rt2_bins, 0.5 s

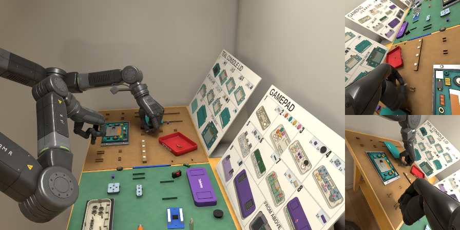R 356 11 65, 0 0 -100, 98 22 0, 0, tips 21 44 80, 17 47 124, 6 43 74, -10 40 66, -22 38 60. L 574 108 10, -1 1 -100, -43 90 1, 0, tips 18 -37 106, 19 -52 108, 7 -45 63, -10 -42 56, -22 -42 51. Base. Camera 279 -889 538, 33 85 -41, 93 -36 -1

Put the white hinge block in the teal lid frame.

0 128 128 128 128 128 128 255 128 128 128 128 128 128 128 128 128 128 128 128 128 128 128 130 124 128 128 127 197 255 128 128 128 128 128 128 128 128 128 128 128 128 128 128 128 128 128 128
